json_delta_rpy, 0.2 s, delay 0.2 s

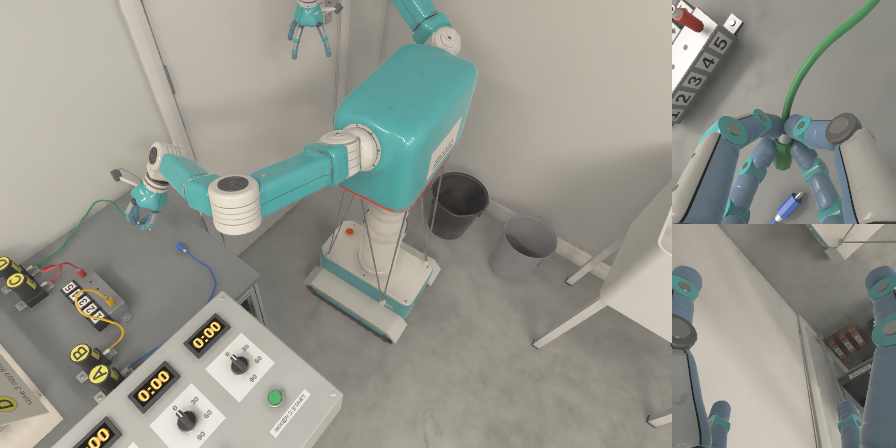R 392 -53 274, 0 0 -100, 0 100 0, 126, tips 0 -73 123, 72 0 123, 0 72 123, -72 0 123. L 430 643 102, 27 53 -80, 95 -28 14, 12, tips 0 10 122, 9 0 122, 0 -15 122, -15 0 122. Base. Camera -315 883 982, 30 -49 -82, -82 -56 4

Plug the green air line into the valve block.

{"left": {"position": {"x": -13.1, "y": 31.1, "z": 5.3}, "rotation": {"roll": 6.0, "pitch": -8.5, "yaw": 7.4}, "grip": 0.00}}
